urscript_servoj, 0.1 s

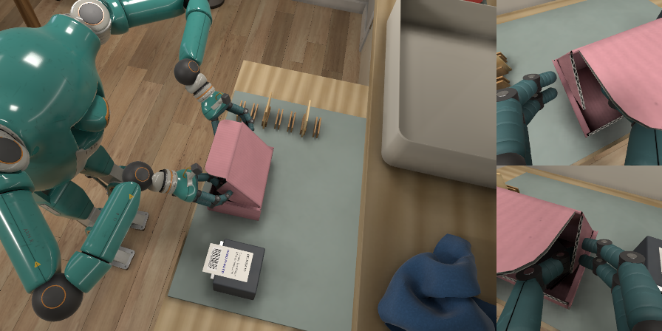R joints 72 62 -51 134 19 -71 152, 554 -101 930, 83 29 -47, 39 -91 12, 0, tips 0 -9 145, 12 10 146, -12 6 146. L joints 90 69 -69 132 -149 64 -19, 552 95 926, 75 -31 -58, -44 -90 -8, 55, tips 0 36 146, 12 -36 146, -12 -36 147. Torso joints 406. Base. Camera 658 -561 1828, -6 53 -85, 97 22 7
servoj([1.2481, 1.0851, -0.8975, 2.3338, 0.3244, -1.2403, 2.6499]) # right
rq_move(255) # right
set_thumb([0.000, -0.009, 0.145]) # right
set_index([0.012, 0.010, 0.146]) # right
set_middle([-0.012, 0.006, 0.146]) # right
servoj([1.5779, 1.2074, -1.2115, 2.2997, -2.6053, 1.1097, -0.3387]) # left
rq_move(143) # left
set_thumb([0.000, 0.036, 0.146]) # left
set_index([0.012, -0.036, 0.146]) # left
set_middle([-0.012, -0.036, 0.147]) # left
set_torso([0.406])
set_base([0.000, 0.000, 0.0000])

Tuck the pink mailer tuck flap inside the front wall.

servoj([1.2541, 1.0842, -0.9020, 2.3265, 0.3378, -1.2336, 2.6382]) # right
rq_move(254) # right
set_thumb([0.000, 0.003, 0.140]) # right
set_index([0.012, -0.002, 0.142]) # right
set_middle([-0.012, 0.004, 0.145]) # right
servoj([1.5664, 1.2153, -1.2067, 2.3400, -2.6183, 1.1354, -0.3209]) # left
set_thumb([0.000, 0.037, 0.146]) # left
set_index([0.012, -0.036, 0.147]) # left
set_middle([-0.012, -0.036, 0.146]) # left
set_base([0.000, 0.000, -0.0001])
